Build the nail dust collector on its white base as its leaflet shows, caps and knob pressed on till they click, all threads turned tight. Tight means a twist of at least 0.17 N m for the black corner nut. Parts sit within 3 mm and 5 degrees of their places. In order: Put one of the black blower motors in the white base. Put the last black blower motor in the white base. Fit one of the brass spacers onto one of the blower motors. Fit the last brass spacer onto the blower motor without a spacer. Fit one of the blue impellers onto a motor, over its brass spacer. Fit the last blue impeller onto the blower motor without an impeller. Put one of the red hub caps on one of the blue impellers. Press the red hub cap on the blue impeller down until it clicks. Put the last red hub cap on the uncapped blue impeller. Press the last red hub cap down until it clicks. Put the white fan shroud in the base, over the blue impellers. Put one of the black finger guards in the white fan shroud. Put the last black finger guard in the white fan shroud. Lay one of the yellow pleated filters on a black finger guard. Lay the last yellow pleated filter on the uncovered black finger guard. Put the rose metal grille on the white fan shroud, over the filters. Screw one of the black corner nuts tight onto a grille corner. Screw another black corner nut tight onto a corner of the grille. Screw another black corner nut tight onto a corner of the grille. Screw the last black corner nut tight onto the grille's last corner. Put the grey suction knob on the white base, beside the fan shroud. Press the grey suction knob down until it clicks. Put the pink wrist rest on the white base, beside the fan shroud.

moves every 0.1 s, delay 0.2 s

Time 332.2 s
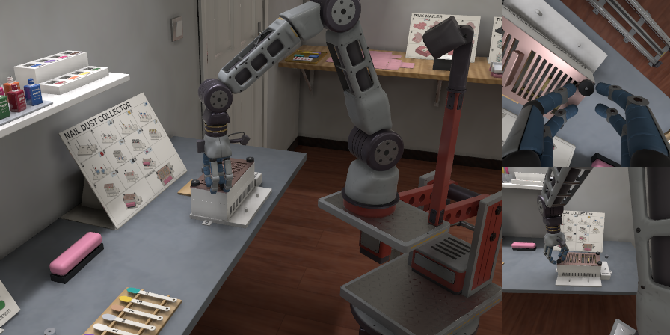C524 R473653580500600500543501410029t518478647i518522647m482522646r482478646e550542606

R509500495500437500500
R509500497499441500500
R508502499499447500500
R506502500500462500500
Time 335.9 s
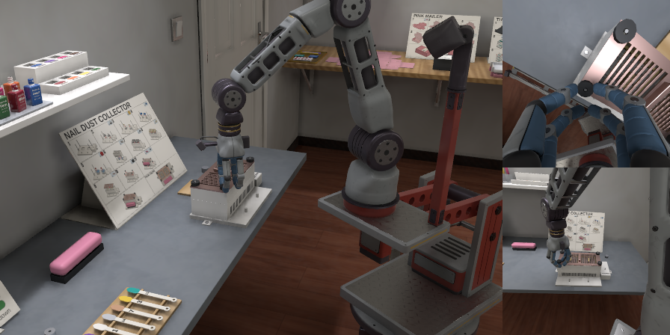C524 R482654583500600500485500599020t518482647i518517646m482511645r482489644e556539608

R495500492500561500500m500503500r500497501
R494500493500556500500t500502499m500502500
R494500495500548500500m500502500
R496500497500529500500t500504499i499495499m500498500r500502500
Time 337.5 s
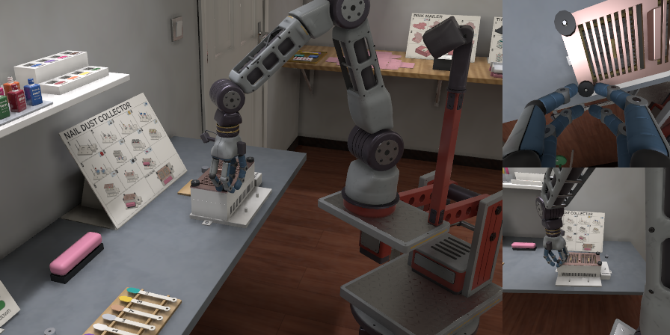C524 R481653580500600500548500588024t518480647i518520646m482511644r482488644e555540607

R499500509500438500500t500497500i500502500m500505501r500495501
R497500509500437500500t500500499m500506502r500495502
R496500509500437499500t500501500i500499500m500506502r500495502
R494500507500437499500r500496501
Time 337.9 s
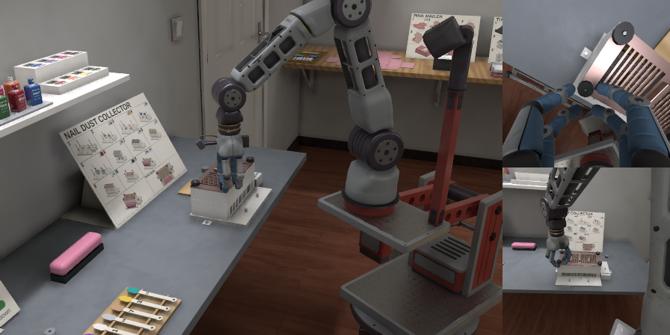C524 R482654584500600500465499594031t518477647i518523646m482516644r482483645e557539608

R492500506500438500500m500503501
R491500504499438500500r500498500
R491500502499438500500
R490501499500437500500
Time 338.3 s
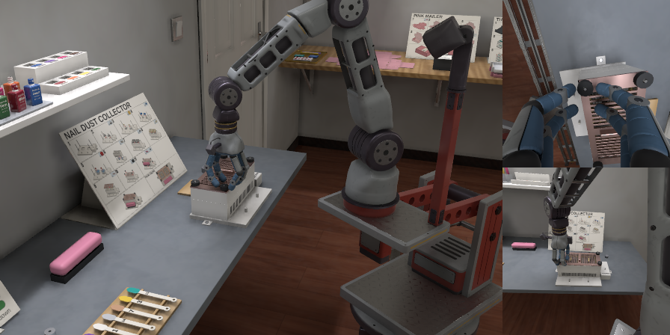C524 R479653587500600500406500535029t518478647i518522646m482521646r482479646e555539609

R490500497500437500500
R491500495500437500500
R493500494500438500500
R494500493500438500500
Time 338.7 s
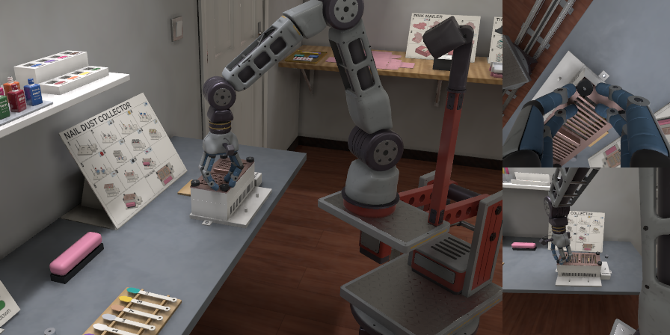C524 R475653586500600500413500451029t518478647i518522646m482522647r482478646e552540608

R496500492500438500500
R498500491500437500500
R500500490500437500500
R502500490500437500500
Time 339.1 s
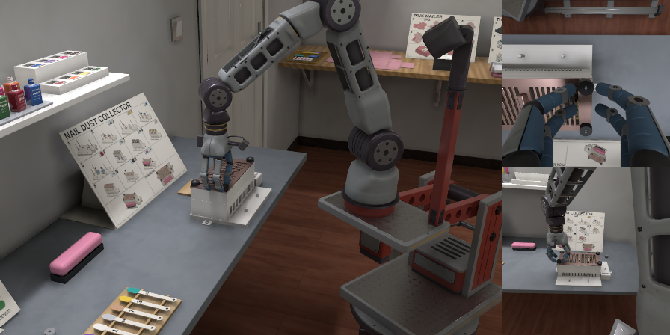C524 R473654583500600500480500402029t518478647i518522646m482522647r482478646e550541607

R504500491500438500500
R505500492500438500500
R507500494500438499500
R508500496500437499500
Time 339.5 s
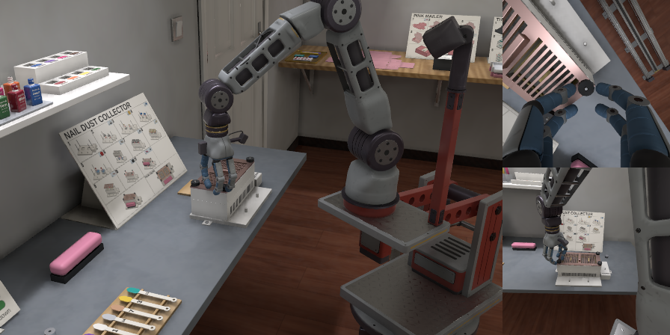C524 R474654580500600500561500421029t518478647i518522646m482522647r482478646e550542606

R509501497500441500500
R508502499499447500500
R506502500500462500500
R503501501500480500500
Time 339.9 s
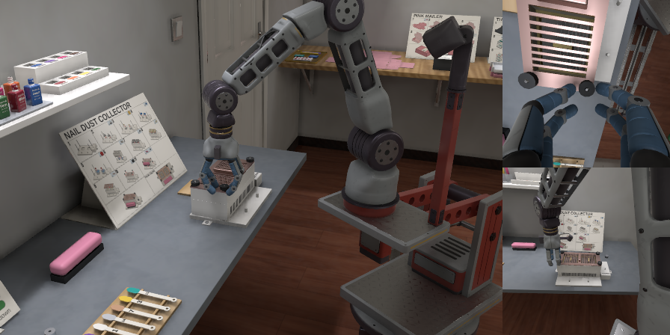C524 R477654578500600501600500492029t518478647i518522646m482522647r482478646e552541605

hold
R500500500
hold
Rt500503500i500499500m500498500r500501500
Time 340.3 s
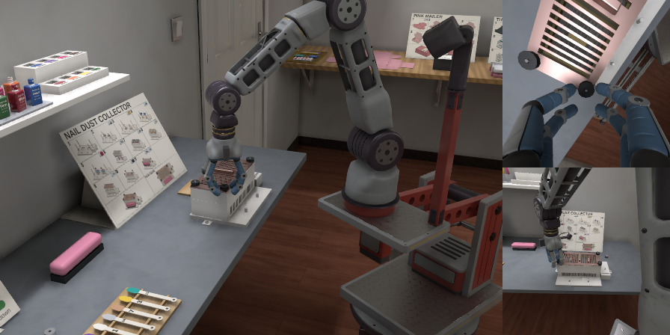C524 R478654578500600500598500518029t518478647i518522646m482522647r482478646e553541605

R500500500500501500500t500506500i500496500m500495500r500504500
R499500500500503500500i500496500
R498500500500509500500t500501500i500499500m500499500r500501500
R498500500500516500500t500509496i500488495m500488495r500511496
R496500500500530500500t500516493i500477490m500478490r500522491
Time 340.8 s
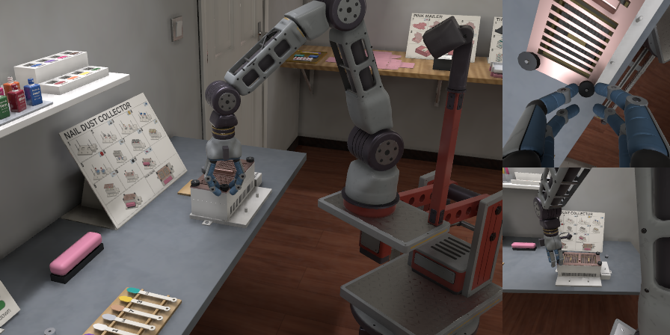C524 R478654578500600500599500515022t518482647i518520647m482518647r482481646e553541605

R493500500500542500500t500517492i500476489m500478489r500522490
R492500502500553500500t500517493i500478491m500488495r500512495
R492499504500559500500t500514495i500482494m500494498r500506498
R492499506500562500500t500512496i500484495m500496499r500504499
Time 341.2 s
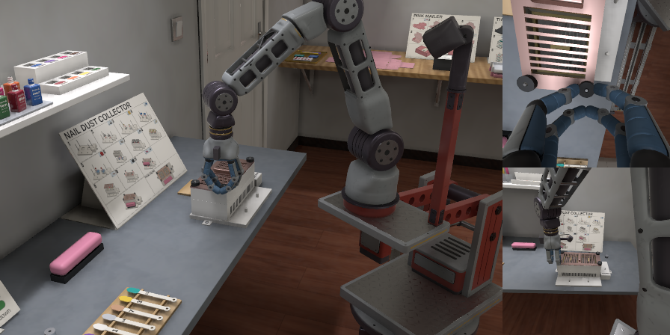C524 R476654578500600500596500471018t518484646i518518645m482505641r482494642e551541605

R493500507500562500500t500510497i500486496m500498500r500502500
R495500508501562500500t500507498i500490497m500502502r500499501
R497500508501562500500t500505498i500492498m500504502r500496501
R499500509500562500500t500504499i500495499m500505502r500495502
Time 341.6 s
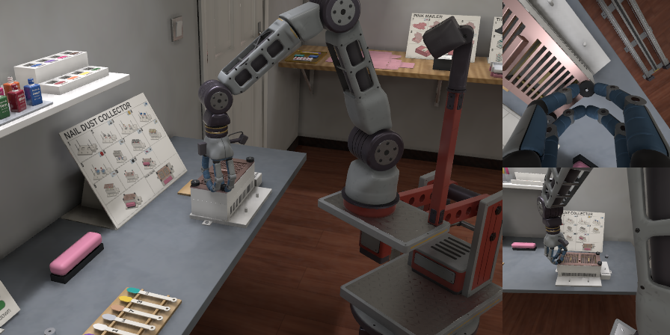C524 R474654581500600500542500409018t518484647i518518646m482506642r482492643e550542606

R501500509500562501500t500504499i500497499m500506502r500494502
R503500509500562501500t500503499i500498500r500495502
R505500508501562500500m500504501r500496501
R507500506500563500500i500499500m500503501
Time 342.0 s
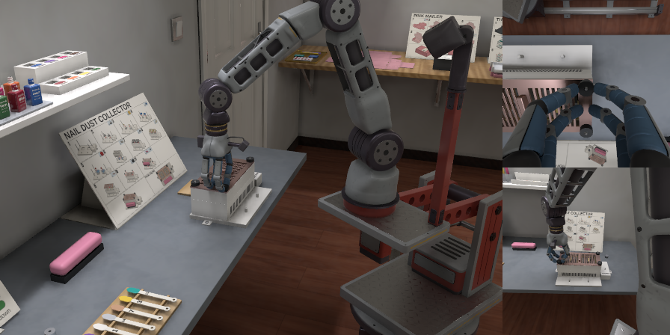C524 R473654584500600500459500409020t518483647i518518646m482511645r482487645e550542607

R508500504500563500500t501503499r500498501
R509500503500562500500t501503499m500502500r500498500
R509501501500562500500i500499499
R509500499500562500500r500499500
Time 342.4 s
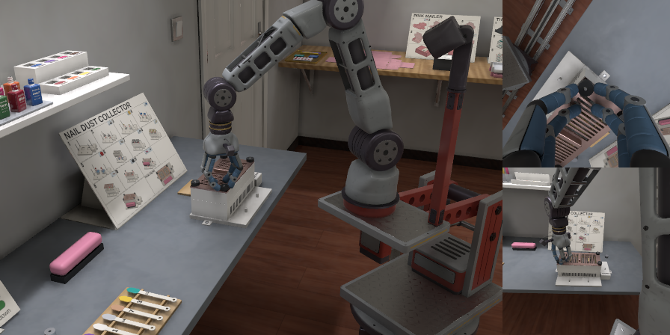C524 R476654587500600500404500472021t518482647i518519647m482515646r482484646e552540608

R509500496500562500500t500504499i500498499m500499500r500502500
R508500495501562500500t500508497i500493498m500494498r500506498
R506500493501563500500t500510496i500491497m500491497r500509497
R505500492500563500500t500508497i500492498m500494498r500506498
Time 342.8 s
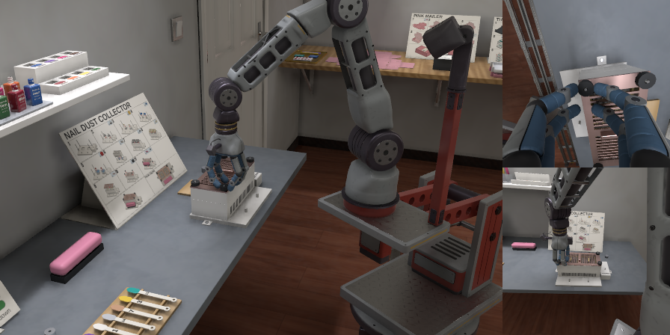C524 R480654586500600500415500553021t518482647i518518646m482515646r482484646e555539609

R503500491500562501500t500507498i500494498m500499500r500501500
R501500491500562501500t501505498i500496499m500503501r500497501
R499500491501562500500i500498500m500505502r500495502
R497500491500562500500t501504499m500505502
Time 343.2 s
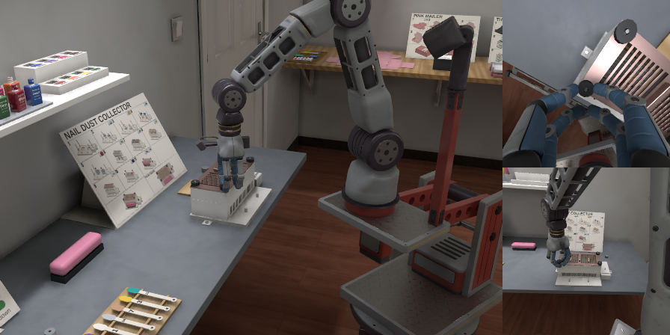C524 R482654583500600500485500599020t518483647i518518646m482509644r482490644e556539608

R495500492500561500500t500504499i500499499r500496501
R494499493500556500500
R494500495500548500500t500503499i500499499m500502500
R497500498500529500500t500503499i500498500m500501500
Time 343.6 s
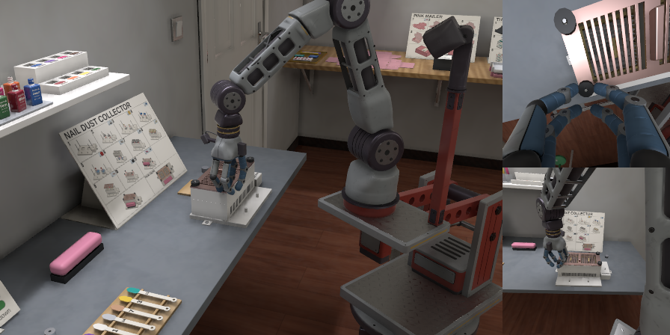C524 R481654579500600500564500577021t518482647i518519647m482514646r482485646e555540607

R499500499500512500500t500504499i500495499m500499500r500502500
R500500500t500506498i500493498m500496499r500504499
hold
Ri500495498m500498499r500501499
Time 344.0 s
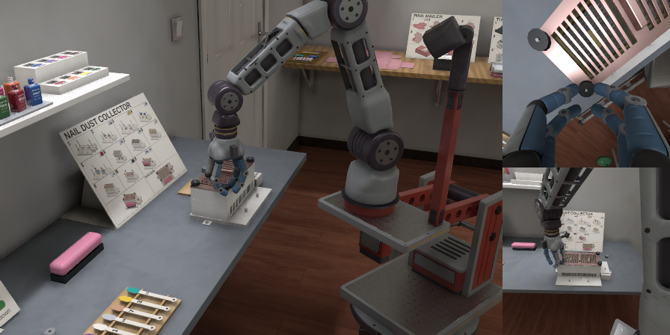C524 R480654578500600500586500551020t518483647i518519647m482514646r482485646e554540606

R500500501500497500500t500503499i500498499m500501500r500499500
R501500501500491500500t500499500i500500501
R503499502500480500500i500501500m500502501r500498501
R504498504500465500500t500499500m500502501
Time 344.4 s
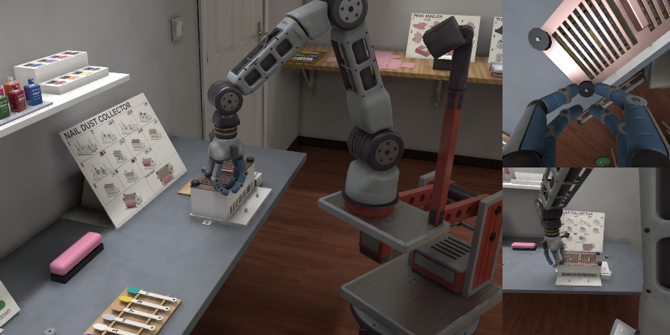C524 R480654579500600500585500553021t518483647i518519646m482512645r482486645e554540606

R505498506500452500500t500499500i500501500m500503501r500498501
R504499508500443500500t500499500i500502500m500503500r500498500
R503499509500439500500t500496500i500504500m500505500r500495500
R501500509500438500500t500496500i500503500r500496500
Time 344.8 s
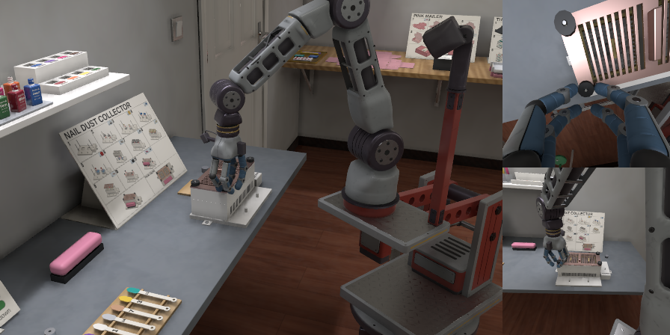C524 R481654580500600500548500588024t518480647i518520647m482514646r482485646e555540607

R499500509500438500500i500501500m500504500r500497500
R497500509500437500500t500500499i500499500m500503501r500498501
R496500509500437500500m500503501r500498501
R494500507500437500500
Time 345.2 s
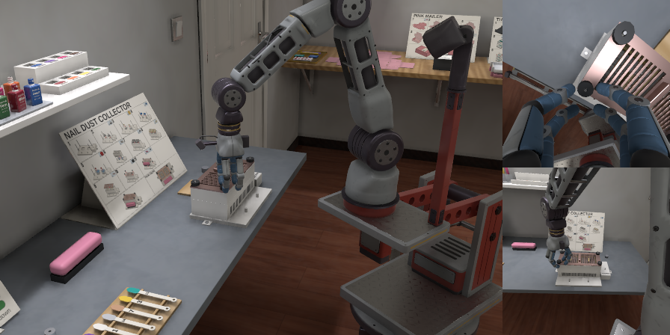C524 R482654584500600500465500594031t518476647i518523647m482519646r482480646e556539608

R492500505500438500500r500499500
R491500503500438499500m500501500r500499500
R490500502500438499500
R490501500500437500500
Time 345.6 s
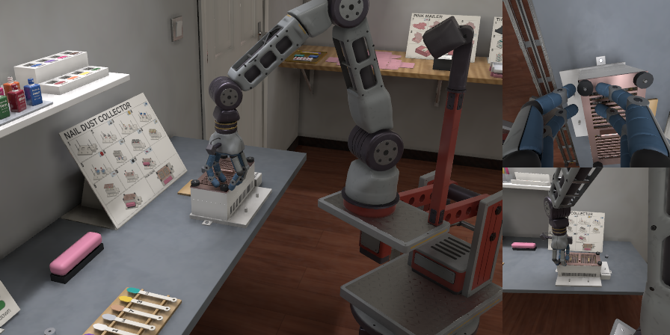C524 R479653587500600500406500535029t518477646i518522647m482521647r482479647e555539609

R491500498499437500500
R492500495500437500500
R492500494500438500500
R494500492500438500500
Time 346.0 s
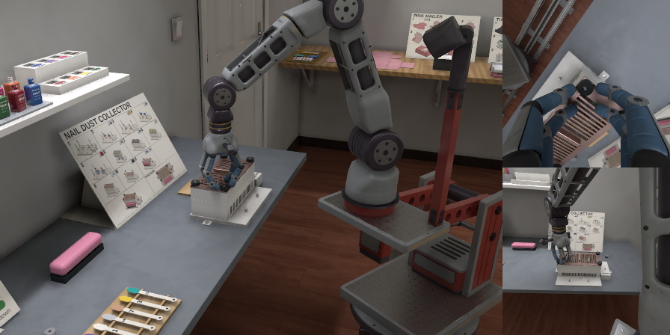C524 R475654586500600500413500451029t518477646i518522647m482522647r482478647e552540608

R496500492500438500500
R498500491500437500500
R500500491500437500500
R502500490500437500500
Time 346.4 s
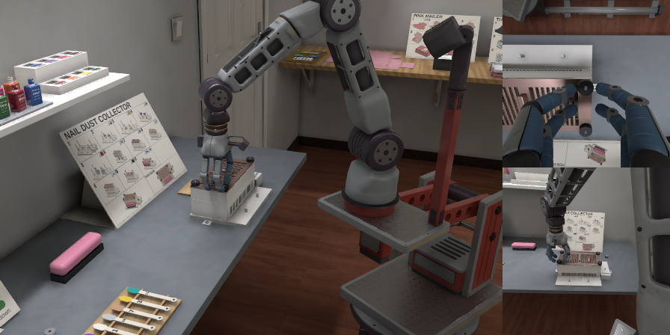C524 R473654583500600500480500402029t518477646i518522647m482522647r482478647e550541607

R504500491500438500500
R505501492500438499500
R507500494500438499500
R508500495499437500500
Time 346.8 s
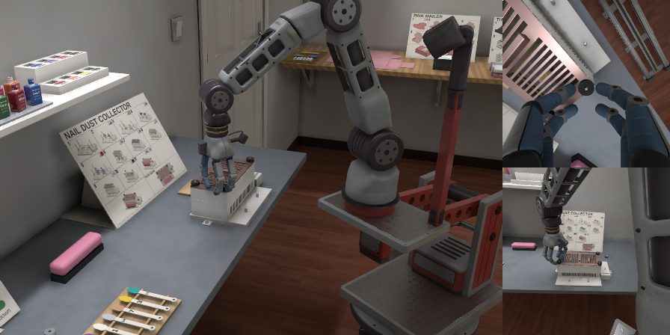C524 R474654580500600500561501421029t518477646i518522647m482522647r482478647e550542606

R509500497499441500500
R508502499500447500500
R506502500500462500500
R503501500500480500500
